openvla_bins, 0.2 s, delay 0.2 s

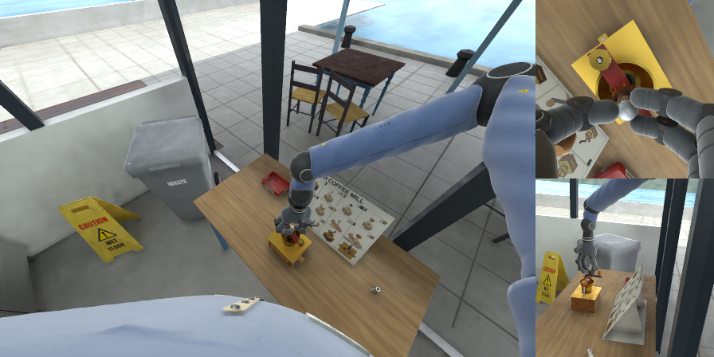R 103 212 803, -1 64 77, -99 9 -9, 11, tips 0 -17 157, 15 15 160, -15 17 161. Camera 960, 0 -64 -77

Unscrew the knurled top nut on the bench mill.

128 129 127 128 128 128 0 128 128 128 128 128 128 128 128 128
